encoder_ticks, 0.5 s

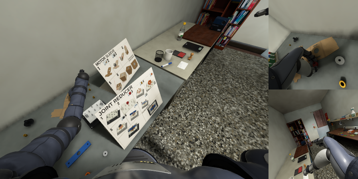R joints 47 86 -6 131 35 -93 119, 470 -467 584, 91 -5 -40, 8 -95 31, 96, tips 15 -12 123, 21 106 124, 4 106 125, -13 107 122, -28 104 102. L joints 37 10 -4 59 -28 -102 96, 580 406 18, 0 2 -100, 25 -97 -2, 13, tips 15 -32 124, 24 -61 125, 6 -59 126, -10 -40 63, -21 -40 56. Torso joints 671. Base. Camera 125 -5 653, 62 -4 -79, -6 -100 0
2586,3028,1979,3542,2447,984,3401,96,15,-12,123,21,106,124,4,106,125,-13,107,122,-28,104,102,2468,2164,2006,2714,1735,892,3145,13,15,-32,124,24,-61,125,6,-59,126,-10,-40,63,-21,-40,56,671,0,0,2048

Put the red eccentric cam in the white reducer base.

2584,3030,1979,3542,2447,986,3403,96,15,-12,123,21,106,124,4,106,125,-13,107,122,-28,104,102,2400,2204,1957,2894,1773,873,3009,0,16,-47,120,23,-54,123,6,-53,123,-10,-40,58,-21,-40,53,671,0,0,2048
